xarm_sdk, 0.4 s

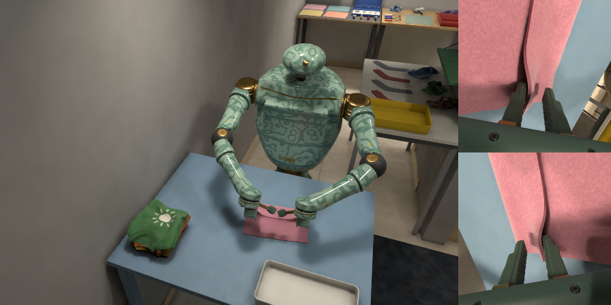R 474 -74 32, -55 -8 -83, 82 12 -55, 24. L 446 124 32, -58 -9 -81, -80 -13 59, 24. Base. Camera 1433 199 1072, -74 -29 -60, -36 93 -2
right.set_servo_cartesian([474.4, -73.7, 32.0, -146.3, -0.1, 98.1])
right.set_gripper_position(184)
left.set_servo_cartesian([446.1, 123.7, 32.0, 144.1, 0.2, -81.0])
left.set_gripper_position(185)
base.move(0.0, 0.0, 0.0)

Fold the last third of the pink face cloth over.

right.set_servo_cartesian([487.8, -72.5, 29.3, -159.4, 0.3, 98.2])
left.set_servo_cartesian([459.6, 126.1, 29.4, 158.4, -0.2, -81.1])
base.move(0.0, 0.1, 0.0)
